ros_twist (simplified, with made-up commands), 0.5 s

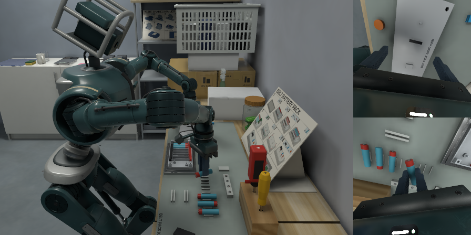R 414 -134 79, 2 -5 -100, -44 89 -5, 17. L 366 335 47, 0 0 -100, 100 -5 0, 110. Base. Camera 355 -1007 643, -4 92 -38, 100 3 -1

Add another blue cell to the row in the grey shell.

right_twist: {linear: {x: -0.053, y: 0.151, z: 0.005}, angular: {x: -0.10, y: -0.14, z: 1.83}}
right_gripper: {position: 0.011}
left_twist: {linear: {x: 0.000, y: 0.000, z: 0.000}, angular: {x: 0.00, y: 0.00, z: 0.00}}
left_gripper: {position: 0.110}
cmd_vel: {linear: {x: 0.000, y: 0.000}, angular: {z: 0.000}}
